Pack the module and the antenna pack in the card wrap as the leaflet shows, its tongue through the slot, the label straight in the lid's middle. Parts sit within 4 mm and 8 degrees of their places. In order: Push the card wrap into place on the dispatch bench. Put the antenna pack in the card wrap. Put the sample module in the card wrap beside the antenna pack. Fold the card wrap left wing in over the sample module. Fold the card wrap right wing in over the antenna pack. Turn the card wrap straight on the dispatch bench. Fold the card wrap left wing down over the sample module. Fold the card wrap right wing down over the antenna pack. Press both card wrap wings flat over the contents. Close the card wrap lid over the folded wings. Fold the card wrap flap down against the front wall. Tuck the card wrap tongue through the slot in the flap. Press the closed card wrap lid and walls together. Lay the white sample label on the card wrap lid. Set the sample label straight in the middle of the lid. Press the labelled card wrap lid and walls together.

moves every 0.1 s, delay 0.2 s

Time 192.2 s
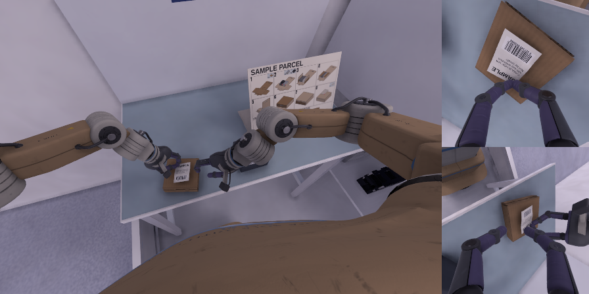C557 R486633311442581509420441511029t500477646i500523647e581575316 L455648324523595521427531440000t500501643i500491647e403563273 E482557

hold
hold
hold
L502496499
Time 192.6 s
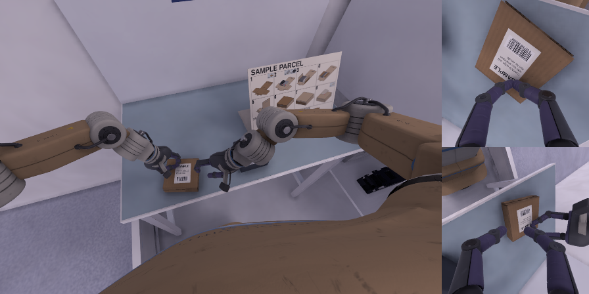C557 R486633310442581509420441511029t500477646i500523647e581575316 L455648324522595521427531440000t500502644i500491647e403563273 E482557

L505493499
L507494498
L507498497t500498500i500510496
L504501497t500501500i500506497
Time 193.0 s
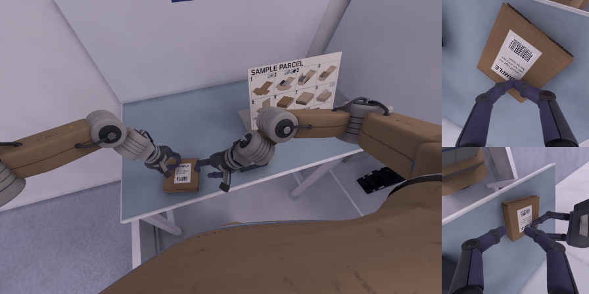C557 R486633310442581509420441511029t500477646i500523647e581575316 L456647324522595521426531440000t500503644i500492647e404562273 E482557

L501504497
L500505498i500506497
L500505498
L499506499t500497499i500511495
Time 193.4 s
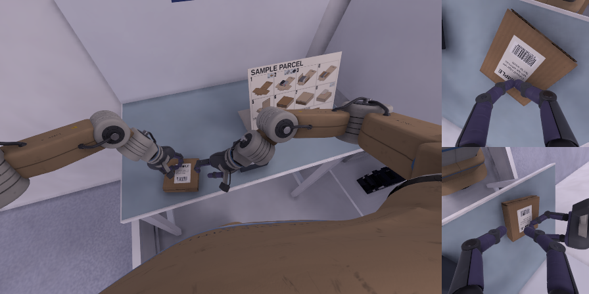C557 R486633310442581509420441511029t500477646i500523647e581575316 L458648323522595521426531439000t500505645i500492647e405563274 E482557

R500499500 L499507499t500494497i500517491
L498507499i500518491
L497506499t500494498
L496506499
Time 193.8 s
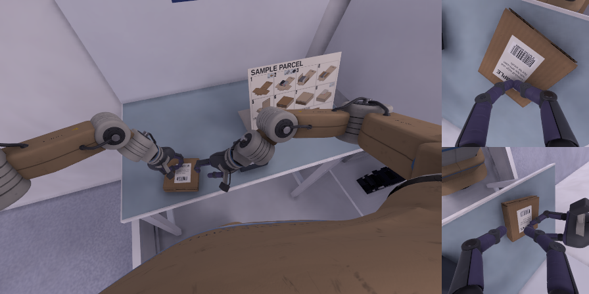C557 R486633311442581509420441511029t500477646i500523647e581576317 L457649324523595522426531440000t500503643i500491647e405563274 E482557

hold
hold
R491502499500497504500t500491500i500509500 L498506499i500519492
R483507500500493508500 L499506499t500494498
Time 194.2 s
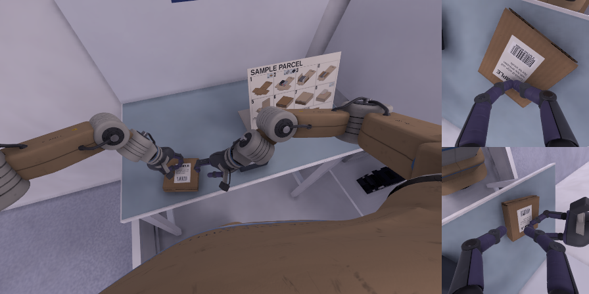C557 R486633311442581509420441511029t500477646i500523647e581575317 L457649324523595521427531440000t500502643i500491646e404564274 E482557

R477511501501491509500
R474513502501492509500 L500506499
R475515501501492509500
R479513500501493509500
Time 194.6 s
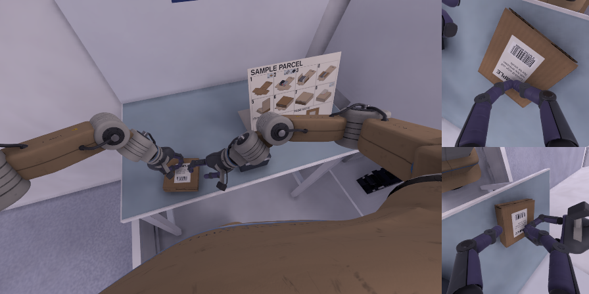C557 R480636311435576504424435505046t500468646i500531647e581579315 L457649324523595522427531440000t500501643i500491647e404564274 E482557

R486511500
R492509500
R496506500500500501500
R497503499
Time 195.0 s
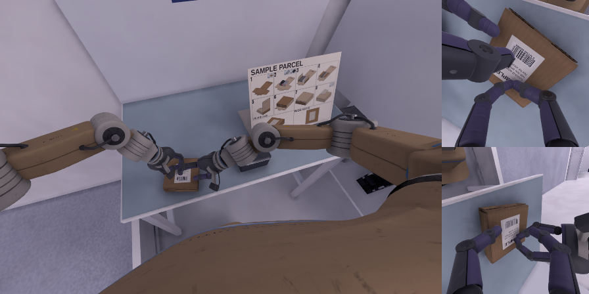C557 R471642311427569498431427498047t500468646i500532647e577584312 L457649324523595522427531440000t500501643i500491647e405564274 E482557

R497501499
R497500499
R497500499
R496500499t500498501
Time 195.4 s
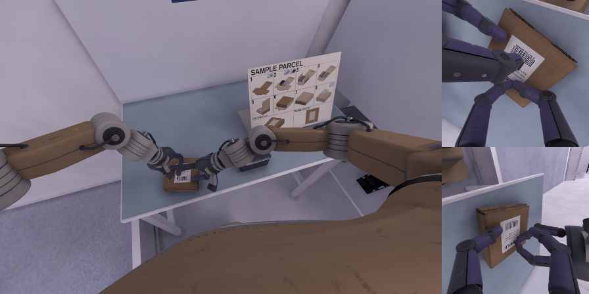C557 R469643312427568498432427498045t500470646i500532647e576585311 L457649324523595522427531440000t500501643i500491647e404564274 E482557

R496500499t500497501
R496500499
R496500499
R495500499t500496501
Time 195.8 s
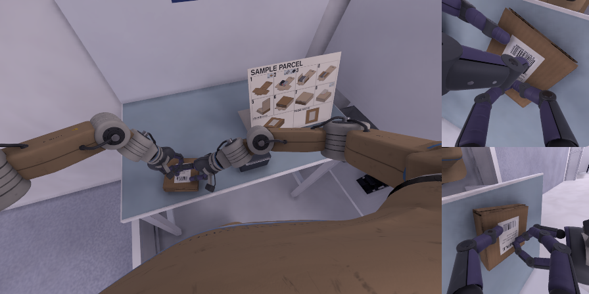C557 R468643312427568498432427498045t500470646i500532647e574585311 L457649324523595522427531440000t500501643i500491647e405564274 E482557

hold
hold
hold
R497502499t500501500i500496499
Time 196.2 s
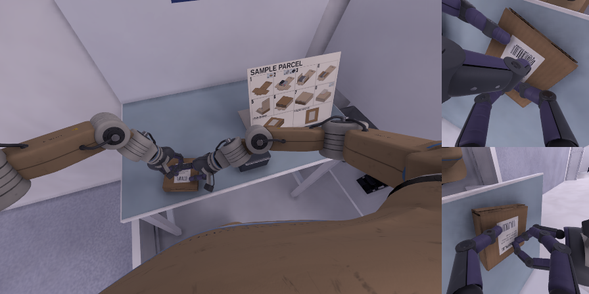C557 R467643312427569498431427498047t500468646i500532647e573585311 L457649324522595522427531440000t500501643i500491647e404564274 E482557

Rt500505499i500491498
R496502499t500505499i500491498
R495501499
R494500499t500500501i500504501
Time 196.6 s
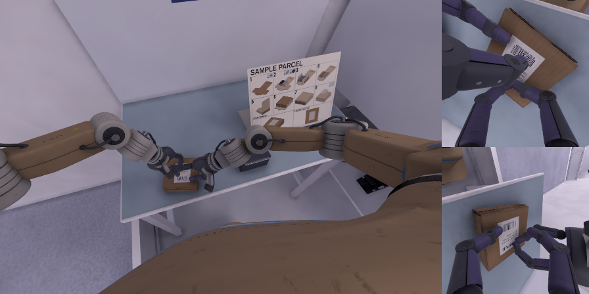C557 R467644312428569498431428498039t500470645i500526646e573585311 L457649324523595522427531440000t500501643i500491647e404564274 E482557

R493500499t500500502 Li500519492
hold
R494500499t500500502
hold
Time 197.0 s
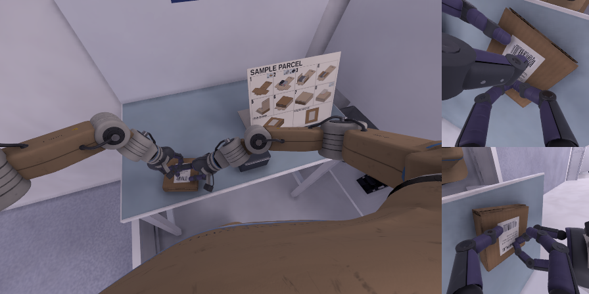C557 R467644312428569498431428498040t500470645i500527646e572585311 L457649324522595522427531440000t500502643i500491647e404564274 E482557

hold
R495500499
R495499499
R495498499
R496498499
R496497499
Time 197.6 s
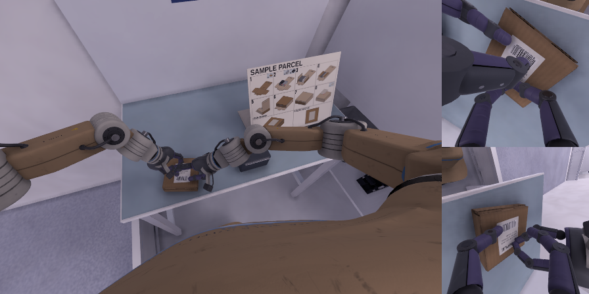C557 R467643312428569498431428498042t500469646i500528646e572585312 L457649324523595522427531440000t500502643i500491647e404564274 E482557

R497496499t500502500
R497496499t500503500
R497496499t500505499
Rt500506499
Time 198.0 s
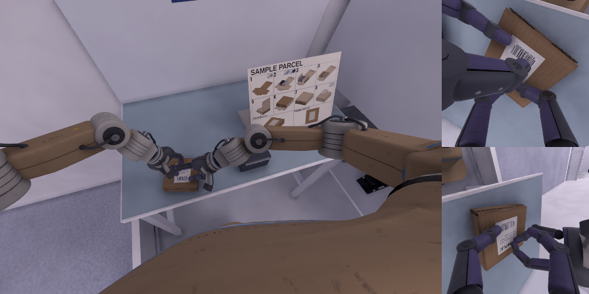C557 R467643312428569498431428498045t500467647i500528646e573584311 L457649324523595522427531440000t500502643i500491647e404564274 E482557

Rt500507499
Rt500507499
Rt500508498
Rt500508498
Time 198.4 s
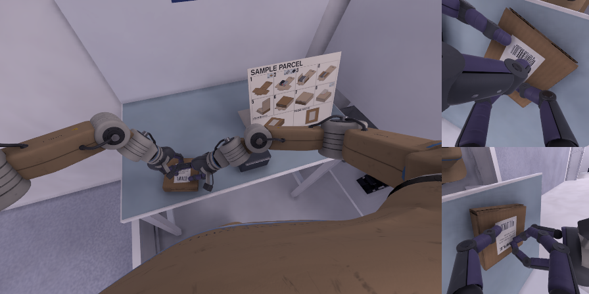C557 R467642312427569498431427498045t500467647i500528646e573584311 L457649324523595522427531440000t500502643i500491647e404564274 E482557

R498497499t500509498
R497496499 L500507498
R497496499
R497495499 L500508498
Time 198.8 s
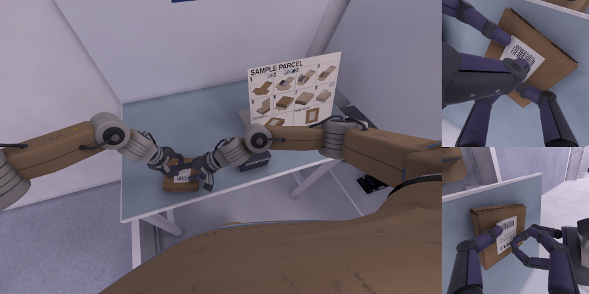C557 R467642312427569498431427498042t500470646i500528646e573584311 L457649324523595522427531440000t500502643i500491647e404564274 E482557

R498496499t500508499e499496503
R498496499e499496503
Re499499501
Rt500508498
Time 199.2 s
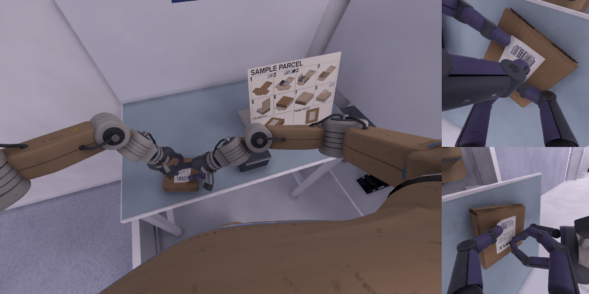C557 R467642312427569498431427498042t500470646i500528646e573584312 L457649324523595522427531440000t500501643i500491647e404564274 E482557

Rt500507498
hold
Rt500504499
R499498499i500495499
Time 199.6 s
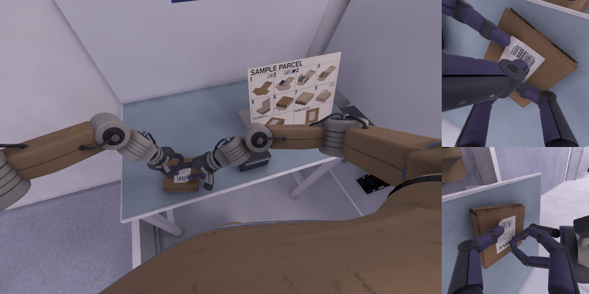C557 R467641312427569498431427498039t500472646i500528646e573583312 L457649324523595522427531440000t500501643i500491647e404564274 E482557

R501498499t500505499i500490498
Rt500508498i500486496
Rt500508498i500488497
Ri500493498
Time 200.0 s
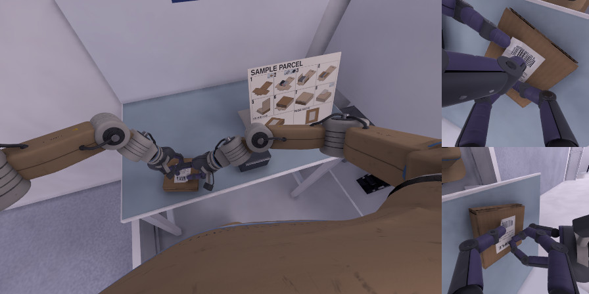C557 R467641312427568498432427498029t500476645i500522645e574583312 L457649324523595522427532440000t500501643i500491647e405564274 E482557

Rt500497502i500507504
R501498499t500500501i500504503
R500499499t500503499i500498500
R498501499500500499500t500510497i500487496
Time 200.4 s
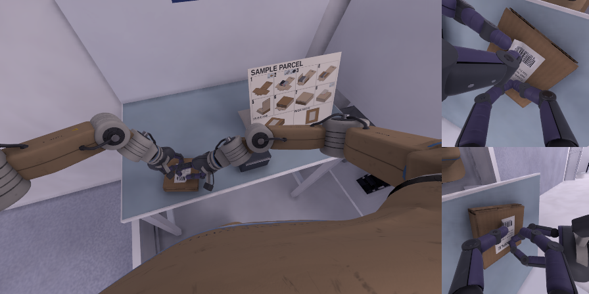C557 R467641312427568498432427498022t500479645i500517645e574584312 L457649324523595522427532440000t500501643i500491647e405564274 E482557

R498502499500500498500t500509497i500487495
R498503500500500497500t500507498i500490497
R498504500500500497500t500495503i500510504
R498504500500500496500t500493504
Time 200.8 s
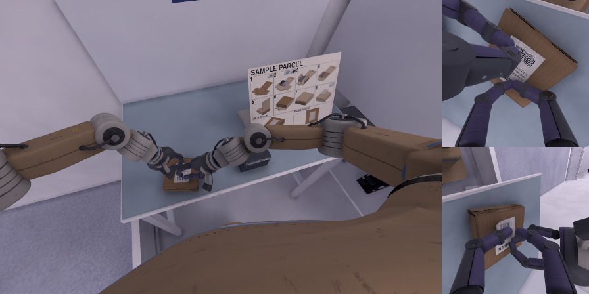C557 R466642311428569498431428498002t500488643i500507642e572584312 L457649324523595522427532440000t500501643i500491647e405564274 E482557

R499504499501500495500i500511504
R500504499501500495500
R500503499500500496500
hold
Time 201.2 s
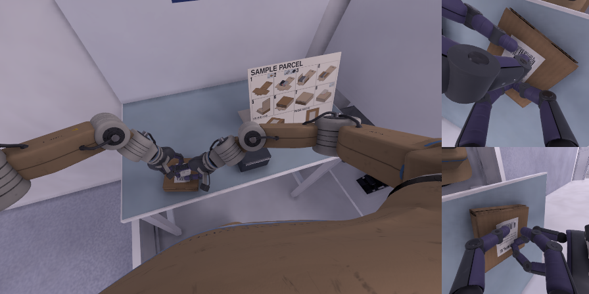C557 R466644312432573498427432497018t500482646i500517646e569583313 L457649324523595522427532440000t500501643i500491647e405564274 E482557

R501500500500500499500
hold
R500499499
R500499499 L500507498
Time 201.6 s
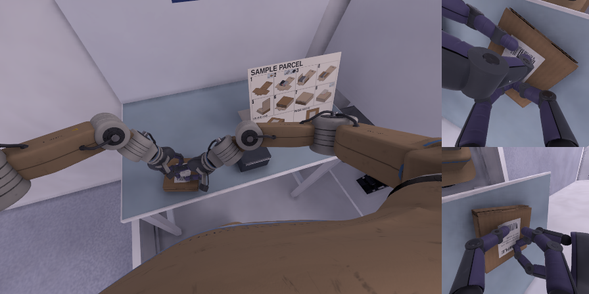C557 R466645312434575498425434498019t500482646i500518646e567583314 L457649324523595522427532440000t500501643i500491647e405564274 E482557

R503497500500500502500 L500503498
R507496500500500504500 L500499498500501501500
R511496500 L500496498501506501500
R513498499 L500494498501511502500
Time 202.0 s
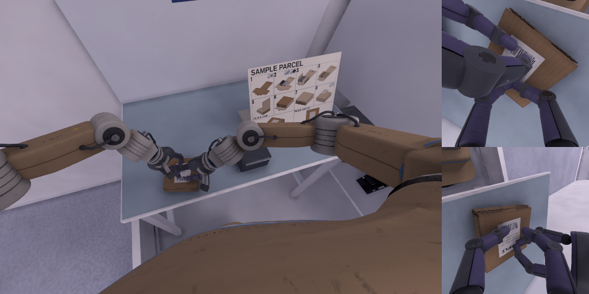C557 R467645312433574498426433498019t500482646i500518646e568583313 L458648324523595522427531440000t500501643i500491647e405564274 E482557

R510501498 L501495498501514502500i500519491
R507504498 L502498498502514501500
R503504499 L500502499501509501500
R500504499 L499505498
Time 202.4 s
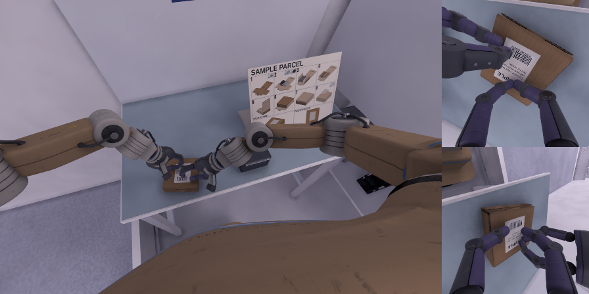C557 R471645311432573498427432498019t500482646i500518646e573583312 L458647323524595519417530453000t500503644i500492647e405562274 E482557

R498502499 L500507498500501500500
R496501498t500499500 L500508498
R495500499 L500508498
R495500500t500498500
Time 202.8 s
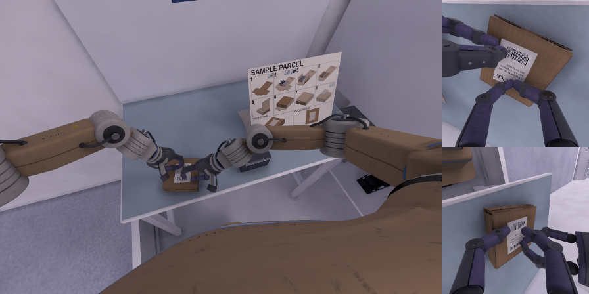C557 R471646312432573498427432498018t500483646i500518646e574584312 L458648324525595519415531458000t500502643i500492647e405562275 E482557

R496499500t500497501
R495499500 L500508498
R495499500t500497501
R494500500
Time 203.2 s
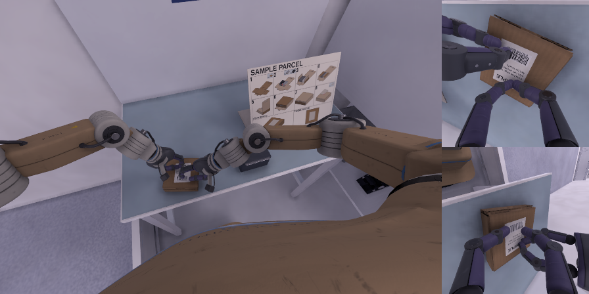C557 R469646312432573498427432498019t500482645i500518646e572584312 L457649324525595519415531458000t500502643i500492647e405562275 E482557

R495499500t500498501
R495498500
R496497500
R496496500t500500501
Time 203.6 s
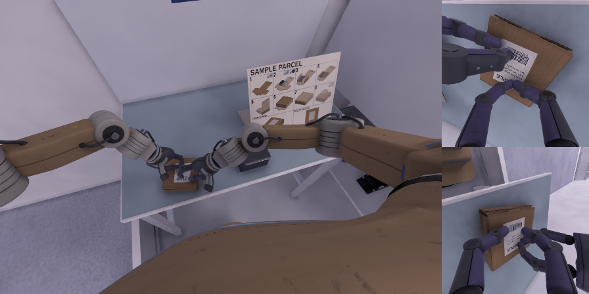C557 R468646312432574498426432498021t500480645i500518646e570584313 L457649324525595519415531458000t500502643i500492647e404562275 E482557

R497496500t500501501
R497495500
R498495500t500504500
R498495500t500505499
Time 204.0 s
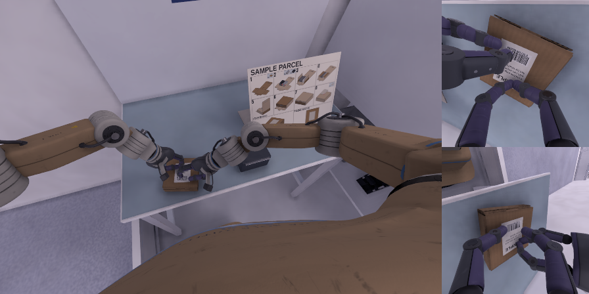C557 R468645312432574498426432498024t500477647i500518646e570583313 L457649324525595519415531458000t500502643i500492647e405562275 E482557

R498495500t500507498
R498495500t500508498
Rt500508498
Rt500508498
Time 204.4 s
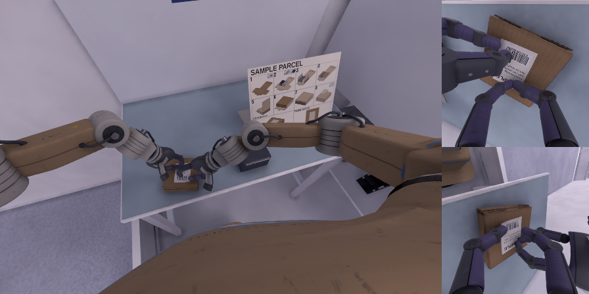C557 R468644312432574498426432498024t500477647i500518646e571583313 L457649324525595519415531458000t500502643i500492647e405562275 E482557

Rt500508497
Rt500509497
hold
R497496499
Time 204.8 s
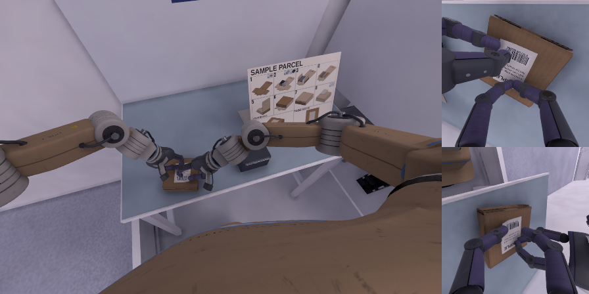C557 R468644312432574498426432498022t500479647i500518646e571583313 L457649324525595519415531458000t500502643i500492647e405562275 E482557

R496495499t500508497
R496495499t500508497
R496495499
hold
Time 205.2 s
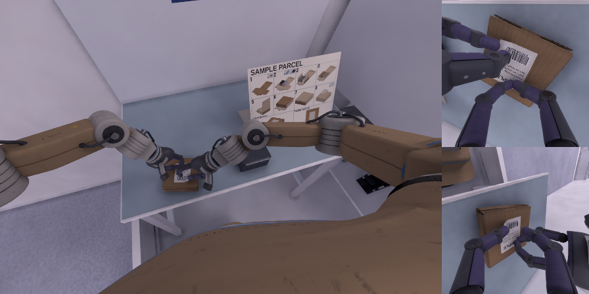C557 R468643312432574498426432498019t500482646i500518646e570583313 L457649324525595519415531458000t500502643i500492647e404562275 E482557

R500497500t500502499
hold
Rt500501500
Rt500497501
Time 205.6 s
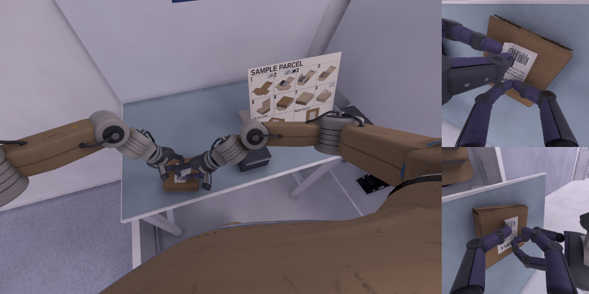C557 R467642312432573498427432498015t500486645i500518646e570583313 L458649324526595519415531458000t500502643i500491647e405562275 E482557

R500499499t500495502
hold
R498499499t500497501
R497499499
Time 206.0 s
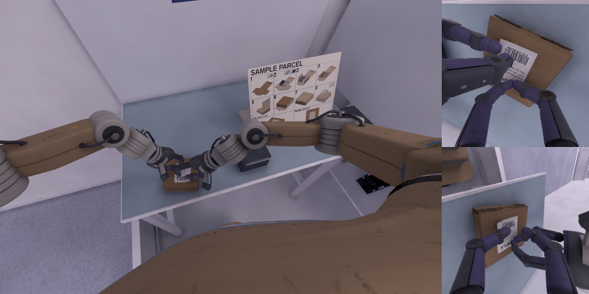C557 R467642312432573498427432498018t500483646i500518646e570582313 L457649324525595519415531458000t500502643i500491647e405562275 E482557

R496499499
R495500499
R496501499
R497501499
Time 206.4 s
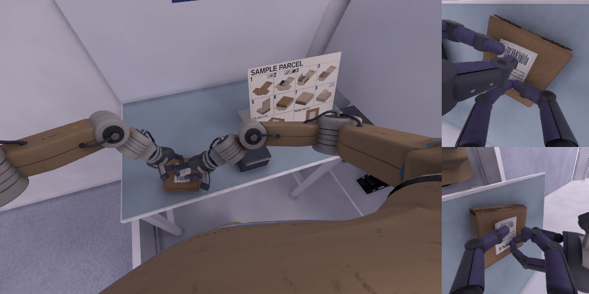C557 R466642312432573498427432498020t500481646i500518646e569583313 L458649324525595519415531458000t500502643i500491647e405562275 E482557

R498502500
R499503499
R500504499
R502504499
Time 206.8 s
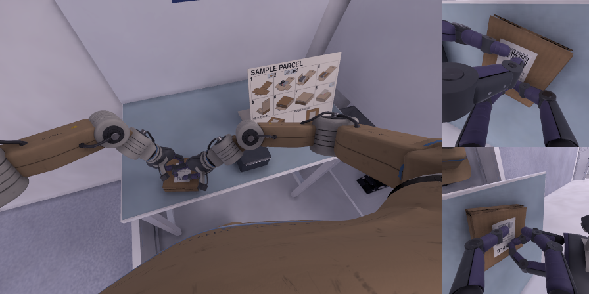C557 R464643312432573498427432498020t500481646i500518646e567583313 L458649324526595519415531458000t500502643i500491647e405562275 E482557

R503502500
R503501500
hold
R501500499
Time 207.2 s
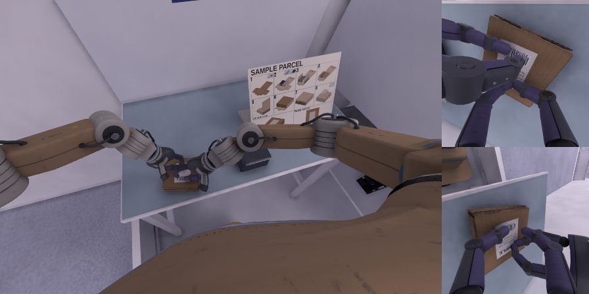C557 R465645312432573498427432498020t500481646i500518646e568584312 L458649324526595519415531458000t500502643i500491647e405562275 E482557

hold
hold
R503498500
R506497500
R510497500
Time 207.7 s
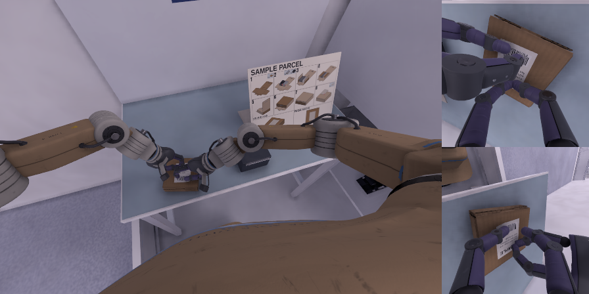C557 R465645312432573498427432498020t500481646i500518646e568584312 L458649324526595519415531458000t500502643i500491647e405562275 E482557

R513498499
R512501500
R508503499
R504504499
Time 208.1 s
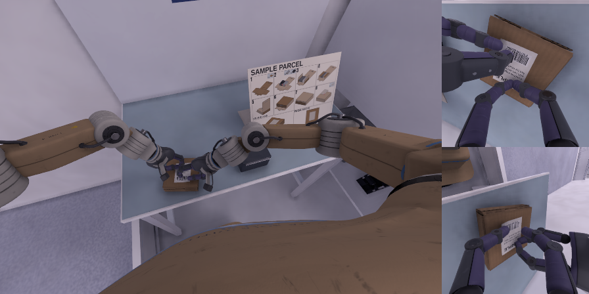C557 R469645312432573498427432498020t500481646i500518646e572584312 L458649324526595519415531458000t500502643i500491647e405562275 E482557

R501503499
R498502499
R496500499
R495500499
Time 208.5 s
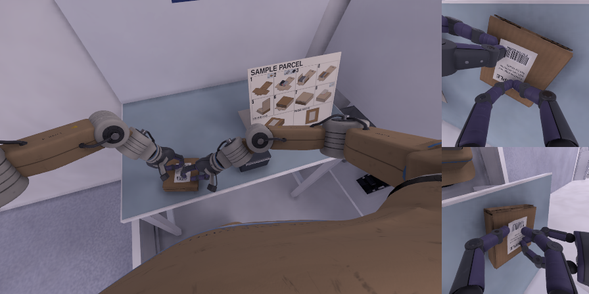C557 R471646312432573498427432498019t500482646i500518646e574584312 L457649324525595519415531458000t500502643i500491647e405562275 E482557

R495500499
R496499499t500497501e495497503
R495499499
R496498499
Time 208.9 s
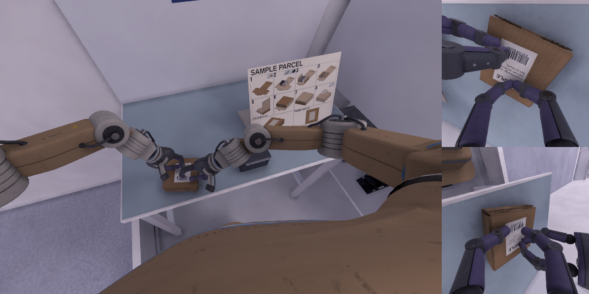C557 R470646312432573498427432498018t500483645i500518646e572584312 L457649324525595519415531458000t500502643i500492647e405562275 E482557

R496497499
R496495499
R497494499
R497494499
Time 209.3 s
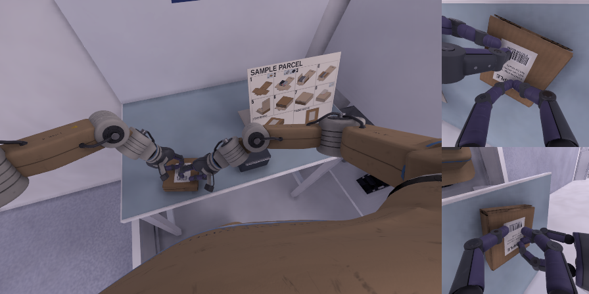C557 R469646312432574498427432498021t500480646i500518646e571583313 L457649324525595519415531458000t500502643i500491647e405562275 E482557

R497494499t500503499
R496494499t500505499
R495494499t500506499
Rt500507498
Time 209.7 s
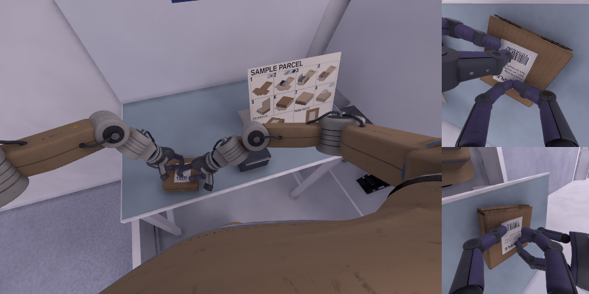C557 R468644312432574498427432498024t500477647i500518646e571583313 L457649324525595519415531458000t500502643i500491647e405562275 E482557

Rt500508498
Rt500509498
Rt500509498
hold
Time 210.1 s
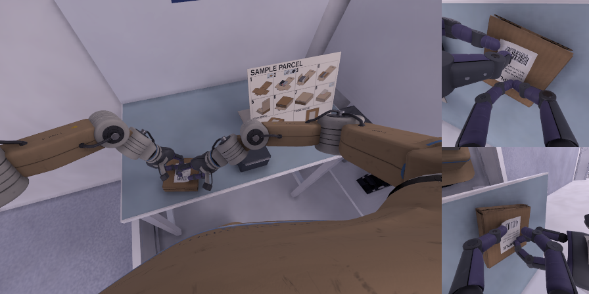C557 R468643312432574498426432498024t500477647i500518646e570582314 L457649324525595519415531458000t500502643i500492647e404562275 E482557

R495498499t500508497
R495498499t500507498
R495498499
R498498499t500501500
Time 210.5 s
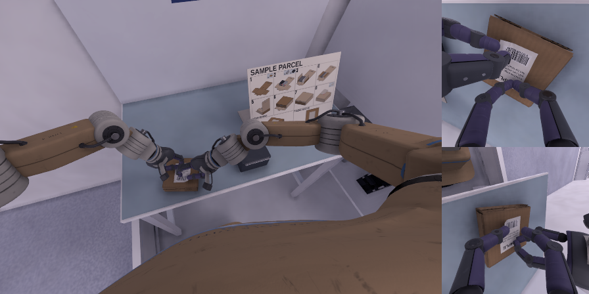C557 R468643312432574498426432498018t500483645i500518646e570582314 L457649324525595519415531458000t500502643i500492647e404562275 E482557

Rt500498501
R501498499t500497501
Rt500496501
Rt500496501
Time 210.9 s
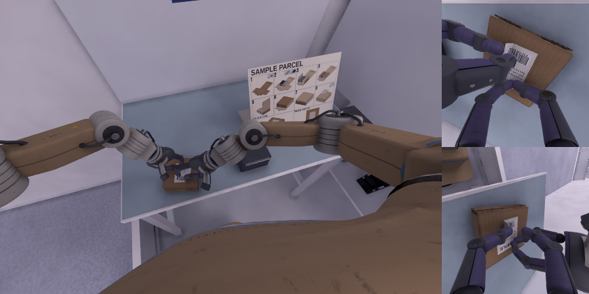C557 R467643312432573498427432498014t500487645i500518646e570582314 L458649324526595519415531458000t500502643i500491647e405562275 E482557

Rt500496501
R499500499
R498500499
R497500499
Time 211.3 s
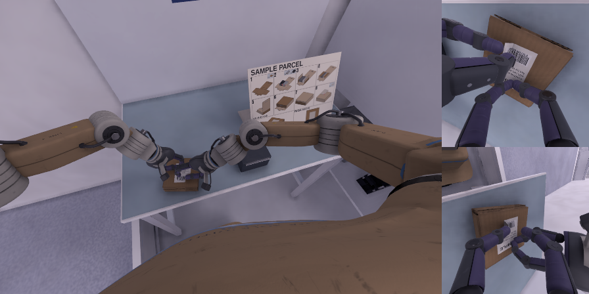C557 R467642312432573498427432498018t500483646i500518646e570582314 L458649324525595519415531458000t500502643i500491647e405562275 E482557

R497500500
R497500500
R497499499
R498499499
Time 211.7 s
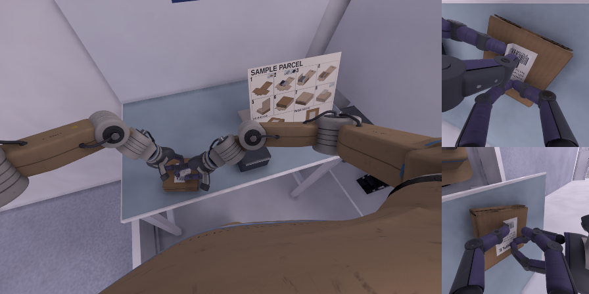C557 R466643312432573498427432498019t500482646i500518646e569583313 L458649324525595519415531458000t500502643i500491647e405562275 E482557

hold
hold
hold
R500501500500500499500
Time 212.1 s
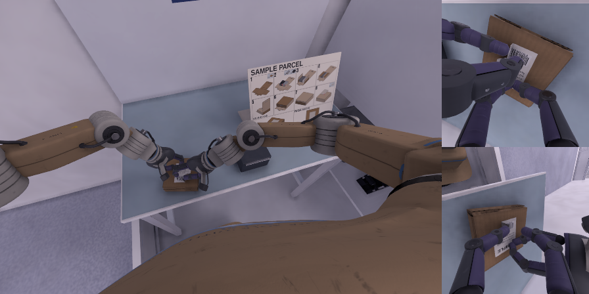C557 R465643312432573498427432498019t500482646i500518646e568583313 L458649324526595519415531458000t500502643i500491647e405562275 E482557

R500503500500500498500
R500503500500500496500
R501503500500500494500
R501502499500500493500
R502502499500500492500t500505500i500496500
